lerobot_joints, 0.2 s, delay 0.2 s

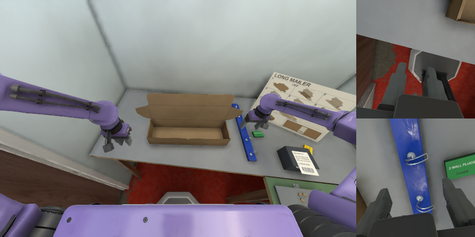R joints 116 60 37 87 -54 -73 40, 520 -431 86, 1 0 -100, -6 -100 0, 76. L joints 164 12 4 134 -13 -38 28, 371 243 182, 0 0 -100, -3 -100 0, 28. Torso joints 778. Base. Head 0 53. Camera 125 0 686, 60 0 -80, 0 -100 0
{"right_j1.pos": 116.3, "right_j2.pos": 60.5, "right_j3.pos": 37.5, "right_j4.pos": 86.9, "right_j5.pos": -53.8, "right_j6.pos": -73.0, "right_j7.pos": 40.4, "right_grip.pos": 81, "left_j1.pos": 164.0, "left_j2.pos": 12.0, "left_j3.pos": 3.7, "left_j4.pos": 133.9, "left_j5.pos": -13.4, "left_j6.pos": -37.9, "left_j7.pos": 28.1, "left_grip.pos": 30, "t1.pos": 777.8, "forward.pos": 0.0, "left.pos": 0.0, "turn_left.pos": 0.0, "pan.pos": -0.1, "tilt.pos": 52.8}

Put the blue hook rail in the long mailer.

{"right_j1.pos": 107.2, "right_j2.pos": 56.9, "right_j3.pos": 37.7, "right_j4.pos": 82.4, "right_j5.pos": -55.7, "right_j6.pos": -63.8, "right_j7.pos": 36.9, "right_grip.pos": 81, "left_j1.pos": 164.0, "left_j2.pos": 12.0, "left_j3.pos": 3.7, "left_j4.pos": 133.9, "left_j5.pos": -13.4, "left_j6.pos": -38.0, "left_j7.pos": 28.1, "left_grip.pos": 30, "t1.pos": 777.6, "forward.pos": 0.0, "left.pos": 0.0, "turn_left.pos": 0.0, "pan.pos": -0.1, "tilt.pos": 52.8}
